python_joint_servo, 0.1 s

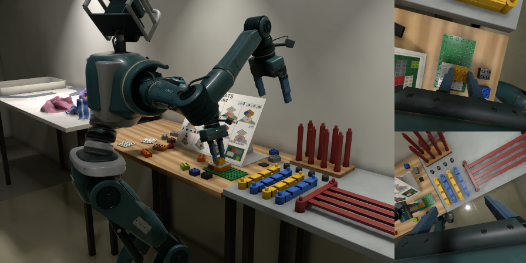R joints 109 93 -70 110 -83 108 -162, 348 -470 365, 34 0 -94, 0 -100 0, 110. L joints 74 2 -95 95 68 -68 20, 356 -145 61, 7 -31 -95, -97 -24 1, 30. Torso joints 338. Base. Camera -401 -1376 584, 45 85 -28, 88 -47 -1
right.servo_j([1.899, 1.629, -1.226, 1.929, -1.453, 1.881, -2.824])
right.gripper.move(0.110)
left.servo_j([1.289, 0.035, -1.663, 1.666, 1.178, -1.189, 0.348])
left.gripper.move(0.030)
torso.move(0.338)
base.move(0.000, 0.000, 0.000)

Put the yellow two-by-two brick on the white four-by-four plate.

left.servo_j([1.282, 0.036, -1.668, 1.667, 1.170, -1.184, 0.351])
left.gripper.move(0.001)
